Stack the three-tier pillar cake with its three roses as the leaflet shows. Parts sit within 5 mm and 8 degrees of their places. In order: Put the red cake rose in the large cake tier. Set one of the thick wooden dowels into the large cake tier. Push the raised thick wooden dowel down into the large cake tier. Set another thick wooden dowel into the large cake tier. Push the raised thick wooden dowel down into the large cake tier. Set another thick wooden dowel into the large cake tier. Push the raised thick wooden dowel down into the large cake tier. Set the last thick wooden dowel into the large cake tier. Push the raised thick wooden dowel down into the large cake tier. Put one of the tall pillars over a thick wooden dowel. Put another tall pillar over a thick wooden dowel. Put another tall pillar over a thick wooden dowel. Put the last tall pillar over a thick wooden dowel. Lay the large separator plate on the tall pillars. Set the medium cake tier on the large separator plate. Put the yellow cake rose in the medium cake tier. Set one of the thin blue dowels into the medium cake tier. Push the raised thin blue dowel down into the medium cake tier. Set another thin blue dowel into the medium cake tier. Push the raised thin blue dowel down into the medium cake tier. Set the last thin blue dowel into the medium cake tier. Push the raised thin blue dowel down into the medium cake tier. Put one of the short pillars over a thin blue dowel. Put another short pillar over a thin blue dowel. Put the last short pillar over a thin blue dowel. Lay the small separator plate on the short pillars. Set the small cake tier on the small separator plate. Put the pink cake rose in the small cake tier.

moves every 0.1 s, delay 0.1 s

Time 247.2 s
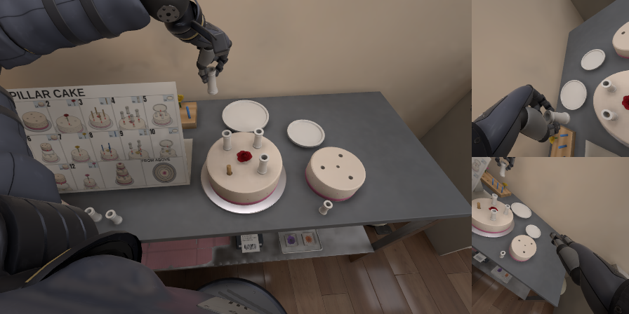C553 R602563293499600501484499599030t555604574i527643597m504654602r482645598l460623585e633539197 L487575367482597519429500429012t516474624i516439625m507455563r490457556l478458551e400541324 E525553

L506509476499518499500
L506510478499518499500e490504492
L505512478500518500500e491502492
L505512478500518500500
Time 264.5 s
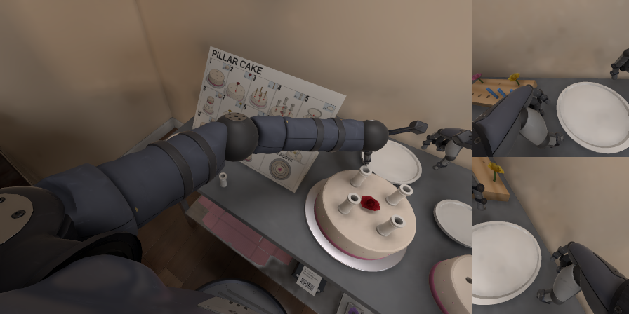C553 R652634351500600500509500600043t515507625i515586626m506544574r490540566l478539560e621565257 L602634356541591496491500400043t515493624i515414625m506456574r490460566l479461559e500580321 E525553

R499517501 L500517500
R498522501501501500500 L501522499500501501500e506505493
R497519500 L503520499
R490512500 L509512499500500500500
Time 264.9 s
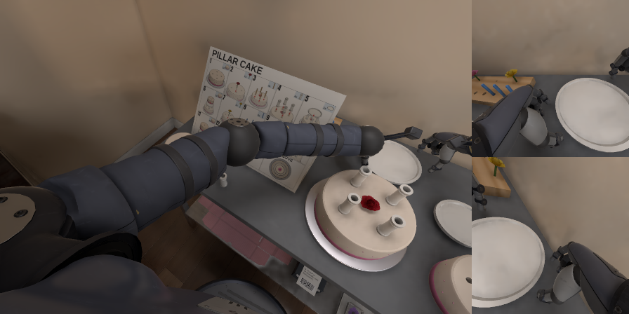C553 R652640351500600500510500600043t515507625i515586626m506544574r490540566l478539560e620569258 L602640356540591496490500400043t515493624i515414625m506456574r490460566l479461559e501582319 E525553

R485504501 L514504498
R489500501 L510499499
L504499499
Lt503500501
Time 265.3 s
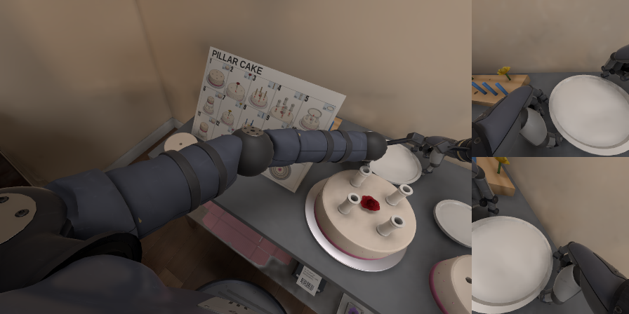C553 R648643352500600501510499599043t513507624i514587625m506544574r490540566l478539560e620569257 L606643356540592496490500400043t512493624i514413625m506456574r490460566l479461559e507582314 E525553

Rt503501500 Lt504500501
R497499501500499500500i502499500
R497496500t504501500 L502496498t505501500
R497487501 L502487498t503498500i501503500m500500499r500500499
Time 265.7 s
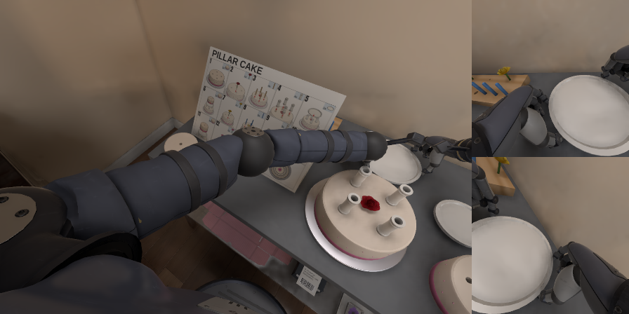C553 R648643352501600501510499599043t513507624i514587625m506544574r490540566l478539560e620569257 L606643356540592496490500400044t513494624i514413625m506456574r490460566l479461559e507582314 E525553

R496476500t504500500i502498500e508481497 L502475498m500500498r500499498l500499498
R494465499i502498500 L500463497m500500497
R492457496 L498456494r500499498
R489454493t505501500i503498500 L495453490e487480518
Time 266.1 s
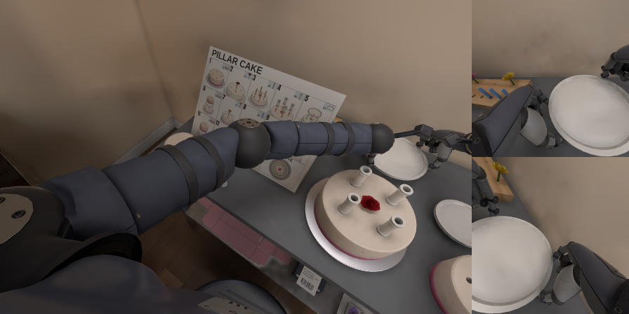C553 R648634351501600501510499599043t514507624i514587625m506544574r490540566l478539560e623562255 L605634355540592496491500400044t512494624i514414625m506456572r490459564l479460558e505578318 E525553

R486454489i503498501 L492454486e484478519
R482457486 L488456483e483473520
R479459483 L484459480e483474519
R475462479 L481462476e483479516
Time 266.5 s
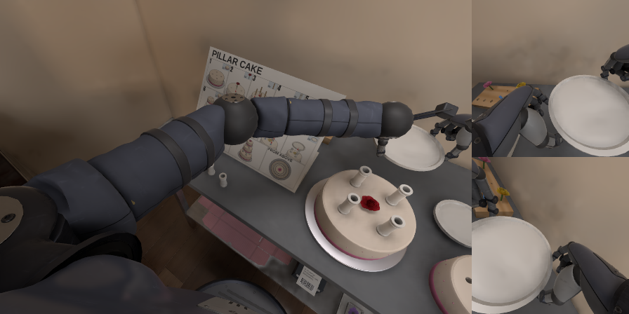C553 R644616347501600501510499599044t515507624i515587625m506544574r490540566l478539560e629550246 L601616351540592496491500400044t512494624i513414625m506456571r490459563l479460557e498570326 E525553

R473466475 L479466473e483486513
R471470473499499501500t505502500 L476469470e483487512
R469475471 L474474468e482489511
R467478470 L473478468e484491509
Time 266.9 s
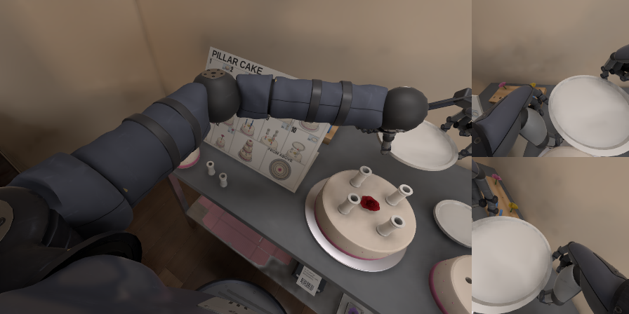C553 R635602337501600501510499599044t515506624i515587626m506544574r490540566l478539560e632540233 L592602341540592496491500400044t512494624i513414625m506456571r490459563l479460557e490563332 E525553

R466482468 L472482466e486495507
R465487467t504503501i501498500 L470486465500500500500e488495506
R464491466t505503501 L470491464
R464496466 L470496464
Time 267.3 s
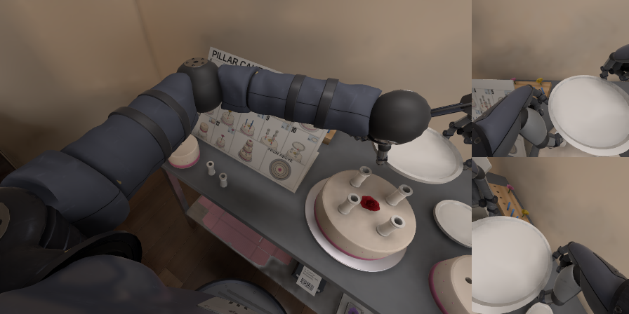C553 R622594323501600501510499600044t515506624i515586626m506544574r490540566l478539560e634537220 L579595327540592497491500400044t512494624i513414625m506456571r490459563l479460557e484560336 E525553

R465502466t505502500 L470502465
R467510469t502503500i501497500m500500499r500500499l501500499 L472509467e495506501
R471516473t501502500m500500498r500500498l501500498 L476516472
R480519482m500500497r500500497 L485519481
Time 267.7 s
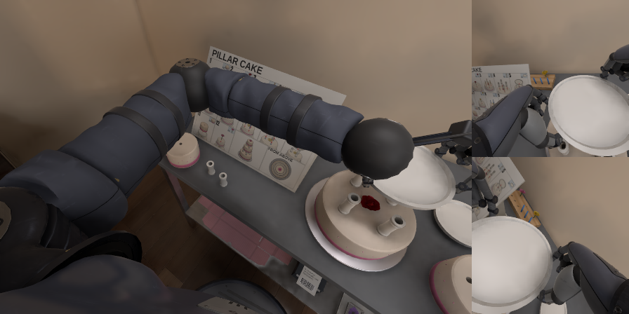C553 R609595310501600501510499600044t514507624i515586625m506544574r490540566l478539560e635539210 L566595313540592497491500400044t512494624i513413625m506456571r490459563l479460557e481562337 E525553

R488518491i501498500l500500498 L493518490
R494511497 L498511496
hold
hold
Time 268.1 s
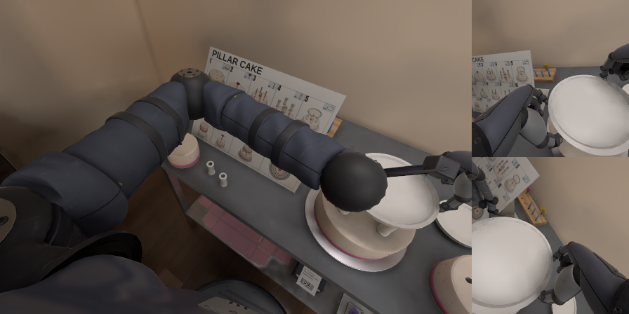C553 R604602304501600500510500599043t512507624i514586625m506544571r490540563l479539557e635542207 L561603308540592497491500400044t512494624i513414625m506456571r490459563l479460557e480566336 E525553

hold
hold
hold
hold
R497505500 L501503501500501500500
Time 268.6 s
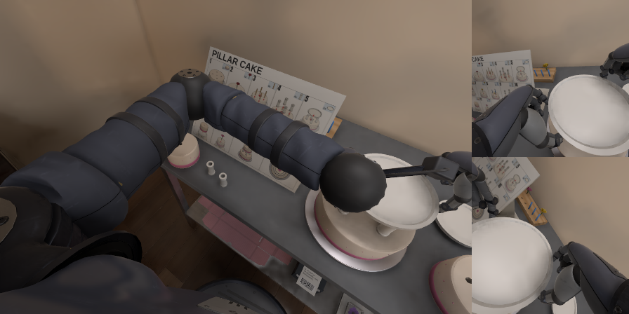C553 R604602304500600500510500600043t512507624i514586625m506544571r490540563l479539557e635542207 L561603308540592496491500400044t512494624i513414625m506456571r490459563l479460557e480566336 E525553

R497510500500500501500 L501507501
R497512500 L501510501
R497511500500500501500e500499503 L501511500
R497510500 L501510500
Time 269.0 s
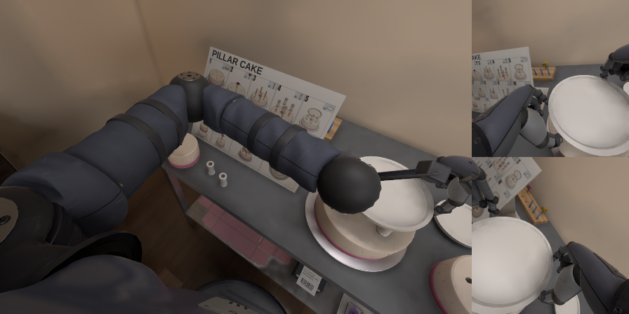C553 R603606304500600500511500599043t512507624i513587625m506544571r490540563l479539557e635543208 L561606308539592496490500400044t512494624i513414625m506456571r490459563l479460557e479568336 E525553

R497509500 L501508500500501499500
R497506500 L501505499
L501502499
hold
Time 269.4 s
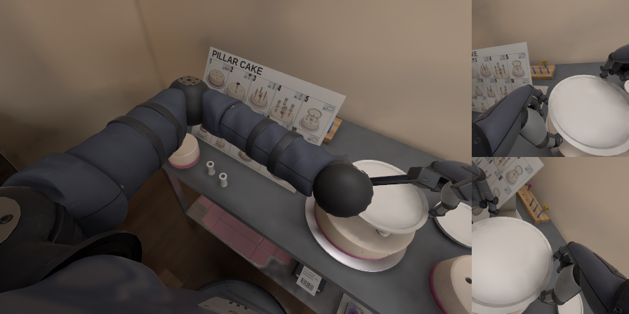C553 R603609304500600500511500599044t512507624i513587625m506544571r490540563l479539557e635543209 L561609308539592496490500401044t512494624i513414625m506456571r490459563l479460557e478570336 E525553

hold
R504499499m500500499r500501499 L496499500r500500499l500500499
R511498499500500500500t503500500i502500500m500500501r500500501l500500501 L492497501t503499501i502500501m500500501r500500501l500500501
R515496496500506501500t502498500i501502500m500500503r500500502l500500502 L490490502500503500500t502501500i501498500m500500503r500500502e489492505
R515495493500512503500t500496500i500504500 L493482503500506501500t500503500i500496500l500500502e488485507
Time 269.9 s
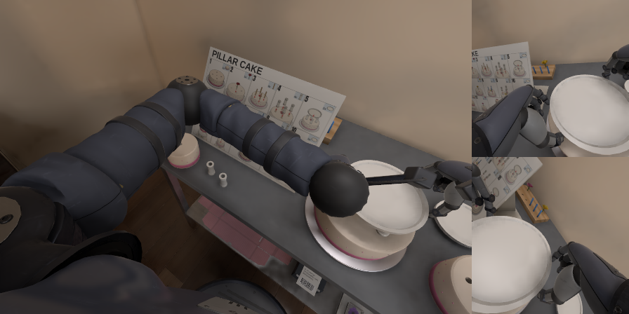C553 R605609304499600500510500599042t515508625i515585625m506544571r490541563l478539557e635544207 L560609308540592496490500401043t515493624i515415625m506456571r490459563l479460557e477570337 E525553

R513494490501516504500t500497500r500500502 L504476506500511502500t500502500r500500502e491481506
R510494489501517504500l501500501 L517473509500515502500e496479504
R509495489501518504500 L527476510501517502500l500501501
R507496488501518504500 L530484510501517502500
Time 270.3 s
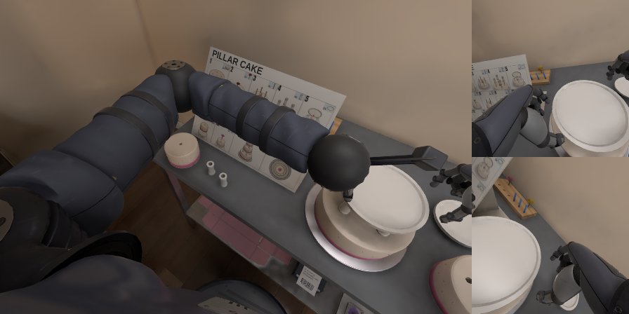C553 R611606300494600502531500595047t515504624i515589625m506544574r490540566l478539559e635545201 L562600311536593490475499403047t515495625i515411625m506456574r490459566l478460559e473562339 E525553

R507495488502519504500 L526496508501514502500
R506495487502519504500 L518507506501510501500
R505496487502518503500 L509508503500505500500
R505497486503517503500
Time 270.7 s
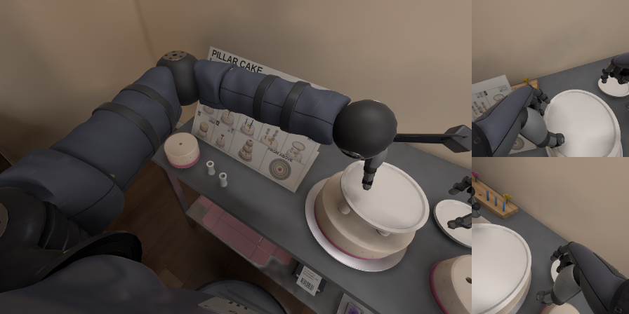C553 R613604295489599507556500583047t515504624i515589625m506544574r490540566l479539560e634547196 L572597314531594484455500410047t515495625i515411625m506456574r490459566l478461560e475560339 E525553

R505498487503515503500 L500500500
R504500489502512502500
R502501494500507501500
hold
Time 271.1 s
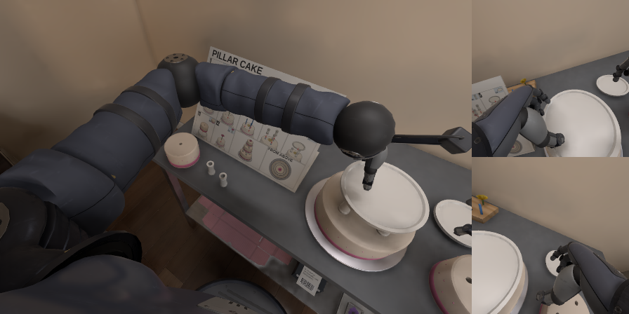C553 R616604290487598514573500568047t515504624i515589625m506544574r490540566l479539560e633549191 L573598314531594484454500411047t515495625i515411625m506456574r490459566l478461560e476560339 E525553

hold
hold
hold
B500500491
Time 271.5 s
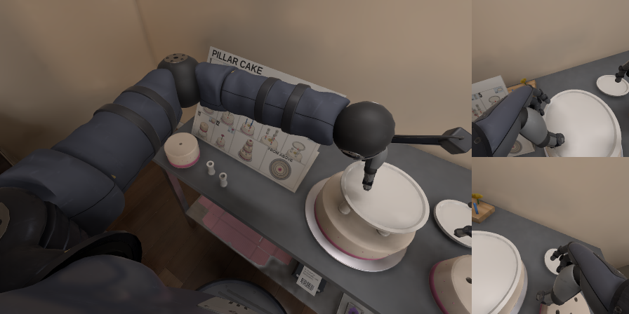C553 R616604290487598513575500567047t515504624i515589625m506544574r490540566l479539560e633549191 L573598314531594484454500411047t515495625i515411625m506456574r490459566l478461560e475560339 E525553

B500500475
R501500499 L501500499 B500500457
R502500497 B500500444
B500500435
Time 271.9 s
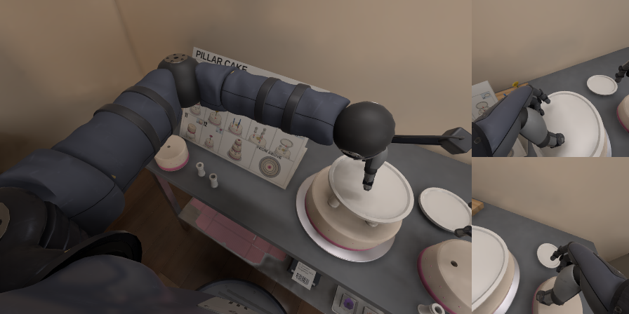C553 R616604289488598513575501567047t515504624i515589625m506544574r490540566l479539560e634549194 L573598314531594483454499411047t515495625i515411625m506456574r490459566l478461560e473560338 E525553

L500500499 B500500433
B500500436
B500500444
B500500457
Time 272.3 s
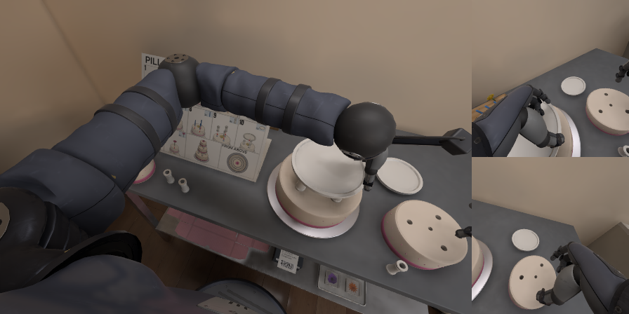C553 R616604289487598513574500567047t515504624i515589625m506544574r490540566l479539560e634549194 L573598314531594484454500411047t515495625i515411625m506456574r490459566l478461560e473560338 E525553

B500500474
hold
R498499502 L498499502
hold
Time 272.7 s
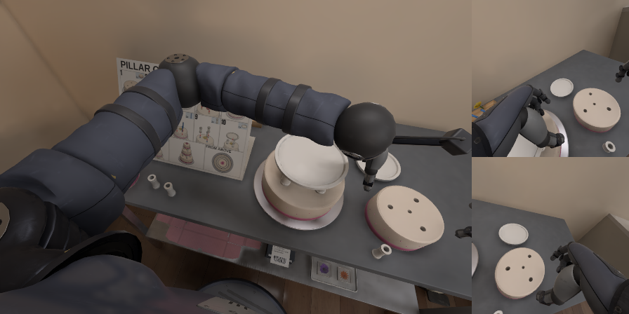C553 R616604289487598514574500567047t515504624i515589625m506544574r490540566l479539560e633549190 L573598314531594484455500411047t515495625i515411625m506456574r490459566l478461560e476560339 E525553

hold
hold
R502508496501503500500t500501500i500498500 L510506503500504501500i500502500
R504517494501507501500t500502500i500497500 L519513507501509501500t500499500i500503500
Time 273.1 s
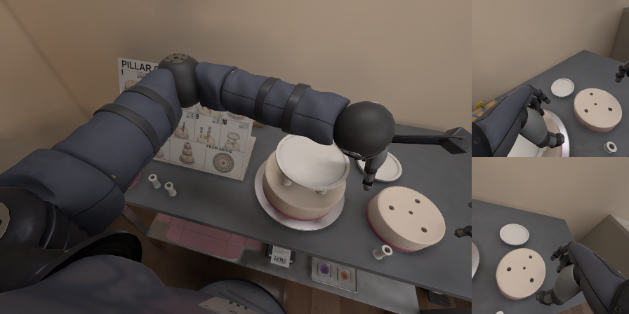C553 R616604290488598514575500566047t515504624i515589625m506544574r490540566l479539560e633549191 L573598314531594484454500411047t515495625i515411625m506456574r490459566l478461560e475560339 E525553

R505525491502510502500t500503500i500496500m500500498r500500498l500500499 L526518509501514501500t500498500m500500498r500500498l501499498
R506528490503513502500t500501500i500498500m500500501r500499500l499500500 L529519509501517501500t500501500i500501500m501500500r500501500l501500500
R506529489503514501500t500503500i500497500m500500499r500500499l500500499 L528519509502518502500t500498500i500503500m500500499r500500499l501500499
R506528490503514501500t500501500i500501500m500500501r500500501l500500501 L526519509502518502500i501500500m500500501r500500501l500500501
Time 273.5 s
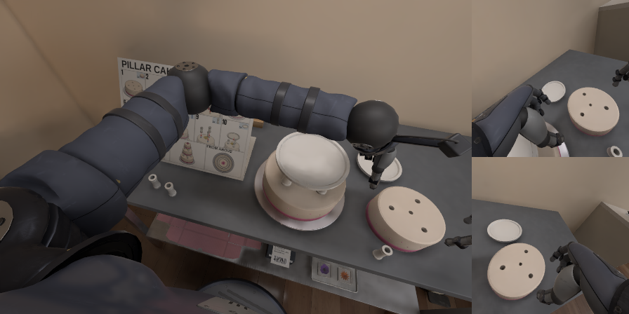C553 R618614286488597519585500553043t515506624i515585625m506544574r490540565l478539559e633551189 L584605318524595479436499423045t515495625i515414625m506456573r490460565l479461559e479563337 E525553

R504525492503511501500 L525520509502518501500i500503500r499500500l500500499
R503521494502508501500 L525521509502518501500i500499500m500500501r500500501l500500501
R502512497 L526522508503518501500i500499500e520507489
R501504499500502500500 L525524508503517500500i500498500e521507488
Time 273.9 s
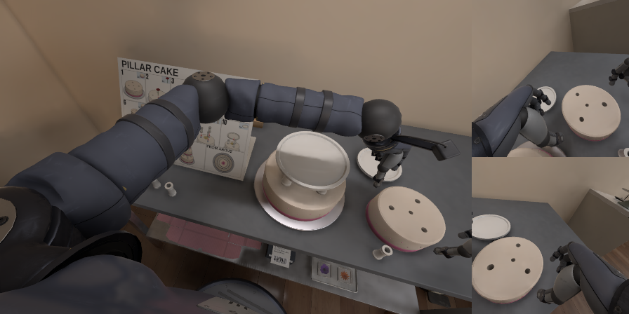C553 R620625283489596524591500540043t515507624i515586625m506544574r490540566l478539560e633553190 L595614321516596476418499443042t515493625i515415625m506456574r490460566l479461559e486566334 E525553

L519525506502514500500
L513524504501511500500
L506514502501506500500
L502505501
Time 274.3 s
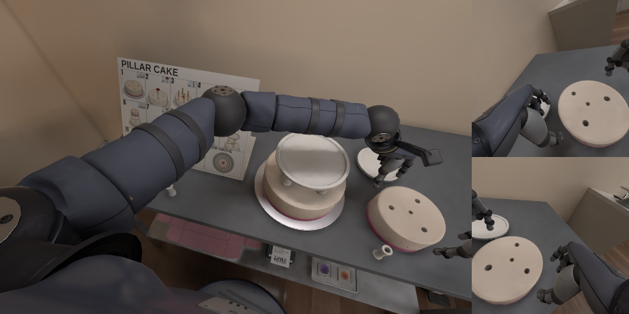C553 R620625283490596524592500539043t515507624i515586625m506544574r490540566l478539560e633553191 L602624324510597476408500460043t515493625i515414625m506456574r490460566l479461560e494570329 E525553

hold
hold
hold
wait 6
R499507500 L499507500500501500500
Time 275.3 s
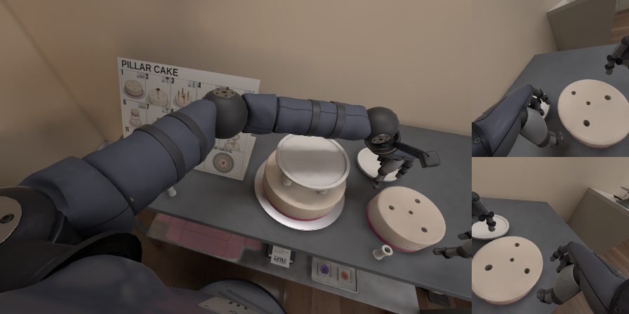C553 R620625283490597524592500540043t515507624i515586625m506544574r490540566l478539560e633553191 L602625324510597477408500460043t515493625i515414625m506456574r490460566l479461560e495571328 E525553

R499515500 L499514500
R499519500 L499519499
R500518500 L500519499
R500518500 L500519500
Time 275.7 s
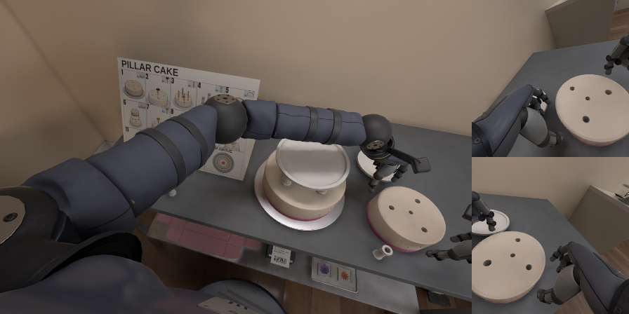C553 R620631283490597524592500540043t515507624i515586625m506544574r490540566l478539560e634554193 L602631324510597476408500461043t515493625i515414625m506456574r490460566l479461560e495574327 E525553

R499518501 L500518499
R497515505 L502514495
R495510510 L504510491499500500500
R494505512499500500500 L505505488
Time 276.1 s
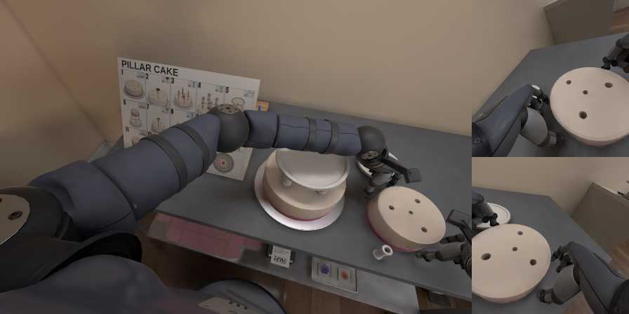C553 R619638284490596524592500540043t515507624i515586625m506544574r490540566l478539560e635556198 L603637322510597476408500461043t515493625i515414625m506456574r490460566l479461560e495578325 E525553

R495501513 L505501487e506498497
R496499509 L503500490
R497499505501499500500
R498499504 Lt504498500i503504500m500500499r500500499l500500499
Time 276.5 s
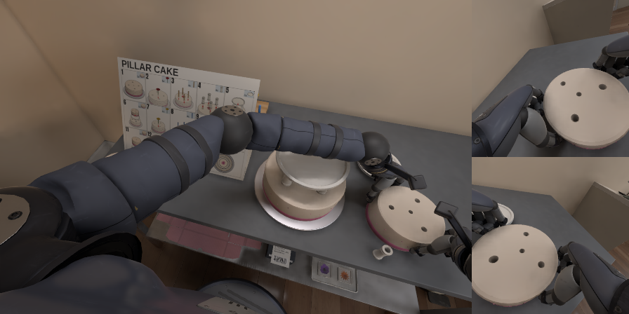C553 R618639288490597523592500539044t511507624i513588625m506544574r490540566l478539560e636556204 L604638320510597476408500460044t511493624i513412625m506456574r490460566l479461560e497578324 E525553

Rt504501500i503498501 Lt504498500m500500498r500500498l500500498
R498497504t505501500i503497501 L503498494m500500497r500500497
R499488505 L503489495l500499498
R499477507501498500500t506502501i504497501 L502478496500500499500
R500465512501496500500t505504501i503496501m500500499r500500499l501500499 L501465501500498499500t504499500
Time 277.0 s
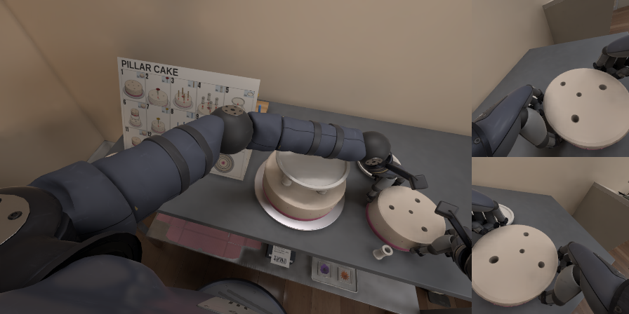C553 R618637288490597523592500539045t511506624i513588625m506544574r490540566l478539560e635556203 L604637320510597476408499460044t511493624i513413624m506456571r490460564l479461558e497577324 E525553

R500458517501494500500m500500498r500500498l501500498 L499458505499497499500
R498454522501493500500t504503500m500500497r500500497 L496455509499496499500i503503501e494475511
R494454524501493500500i502497500l500500498 L492455511499495500500e490473512
R489455526501492500500 L487456512499495500500i502502501m500500501e485475513
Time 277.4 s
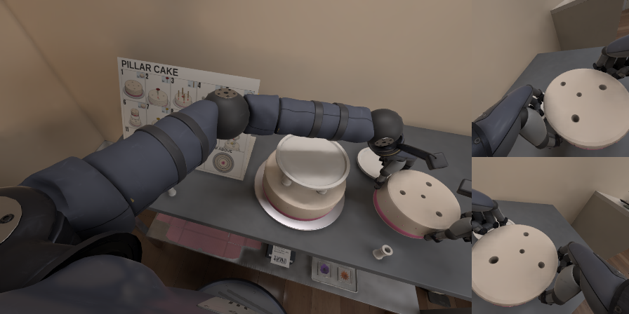C553 R619622293489597522590500544044t511507624i513588626m506544572r490540564l479539558e635552201 L603622324512597478411500454044t511494624i513413625m506456571r490460563l478460557e495569328 E525553

R485457526501491501500 L482458512499494499500i503503501
R481460527501491500500e501483520 L477461512499494499500t504498501
R476463527501491500500e500482526 L474464513499494499500m500500499
R472467527501491500500e499482528 L470467513499494500500i503504500
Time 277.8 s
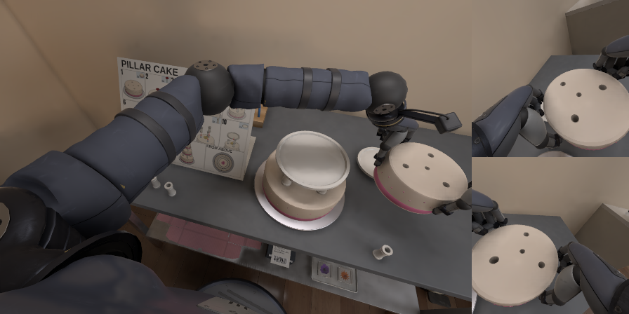C553 R614605302486597521585501553044t511506624i512588625m506544571r490540563l479539557e635546207 L595605332514597479416500445045t511494624i512412625m506456572r490460563l478460557e487560335 E525553

R469470527501491500500 L466471512499493500500r500500499
R466474526501491500500 L463475511499493499500t504497500m500500499
R463476525502490501500 L462477510500494499500
R461481523501490501500 L460481509500494500500e462487507
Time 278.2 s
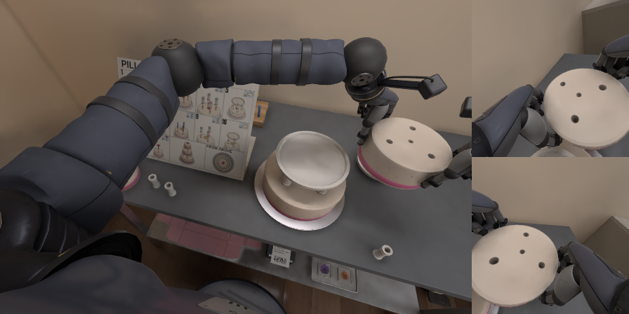C553 R603594313484597519578500563044t510507624i512588625m506544571r490540563l479539557e634540220 L580594339517597480424500436044t511494624i512413625m506456571r490460563l478460557e473554340 E525553

R459484521501491500500 L458484507499494500500
R456488520501491500500e489486535 L457488506499494500500
R455492518501491501500e487488534 L456493504499494499500
R454496514501492501500 L455498501499495499500
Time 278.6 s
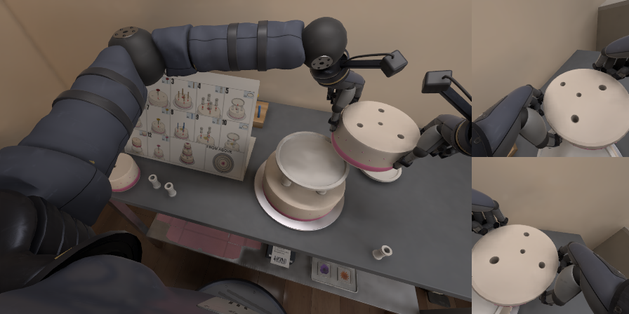C553 R587589321482597517570500571044t510507624i512588625m506544571r490540563l479539557e631535234 L562588345518597482431500427044t511494624i512413625m506456570r490460562l478460557e455551343 E525553

R454501510501492501500 L456502497499495500500
R456509503501492501500 L459509490500495500500
R461514497502493501500 L464515485500496499500
R471515492501494501500e493503515 L475517482499498499500
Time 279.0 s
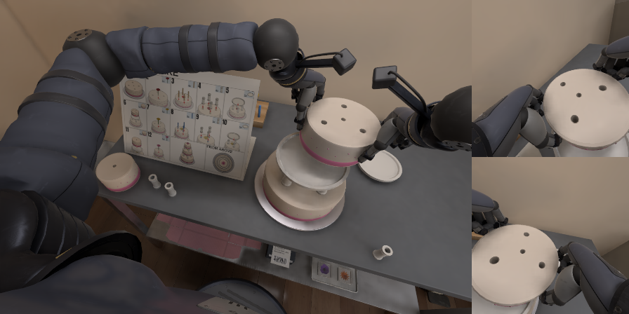C553 R570590324481597515563501578045t510507624i512588625m506544571r490540563l479539557e626533246 L543590346520597485439500421044t510494624i512412625m506456570r490460562l478460557e437552341 E525553

R482513491501495501500 L487514482499499500500
R490507494 L496507486
hold
hold
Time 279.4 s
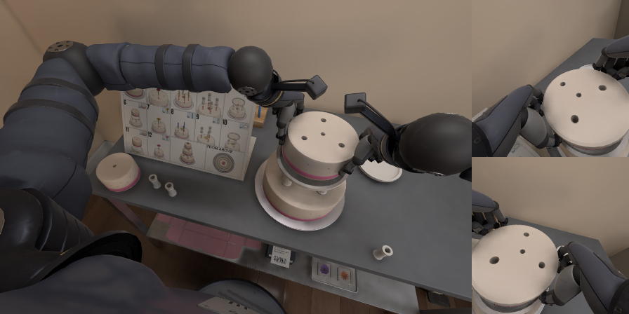C553 R563596321480597514559500581045t510507624i512588625m506544571r490540563l479539557e625535250 L534596341521597485442500418044t510494624i512412625m506456570r490460562l478460557e430555340 E525553

L503499496
hold
hold
hold
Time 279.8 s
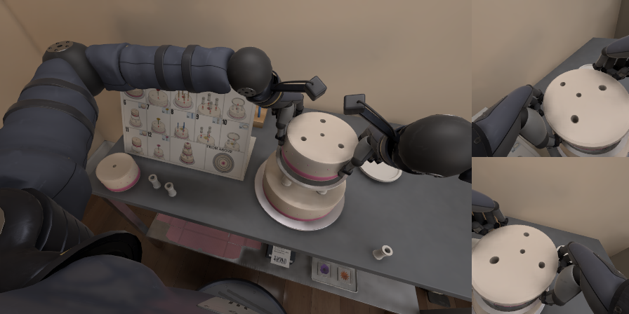C553 R562596321479597514559501581045t510507624i512588625m506544571r490540563l479539557e625535250 L534596341520597485442500418044t510494624i512412625m506456570r490460562l478460557e429555339 E525553

R496501501500499500500 L504503495499502499500
R496505501 L504507495e501503500
R496508501 L503510495499502498500e500502500
R496508501 L504509496e501504500
L504505495e503505500
